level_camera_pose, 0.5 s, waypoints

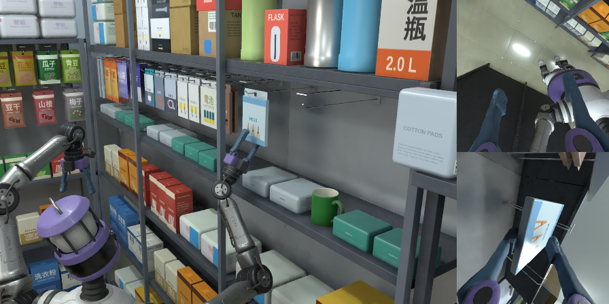R 79 371 1483, 49 -82 30, -69 -57 -44, 51. L -547 565 1483, 0 100 0, 98 0 -22, 100. Camera 2073, 0 27 96, 100 0 0
R520593621549418530431443456051 L363641621500600500598500478100

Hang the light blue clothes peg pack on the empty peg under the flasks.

R504584611549418530431443457025
